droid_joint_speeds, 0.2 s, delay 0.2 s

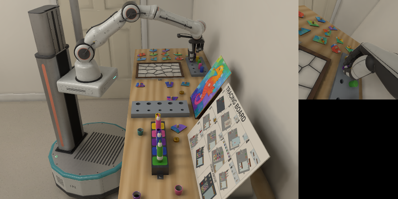R joints -23 47 64 21 76 -115, 648 403 46, -1 4 -100, -15 99 4, 7, tips 21 50 176, 34 78 178, 9 78 178, -14 57 90, -30 56 82. Torso joints 435. Base. Camera 869 -1342 766, -25 82 -52, 96 28 -2

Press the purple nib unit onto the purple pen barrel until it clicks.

[0.02, -0.17, -0.15, -0.20, 0.31, 0.10, 1.00, 0.000, 0.000, 0.000, 0.000, 0.000, 0.000, 0.000, 0.000, 0.000, 0.000, 0.005, -0.011, -0.003, 0.004, -0.006, 0.000, 0.000, 0.000, 0.00]
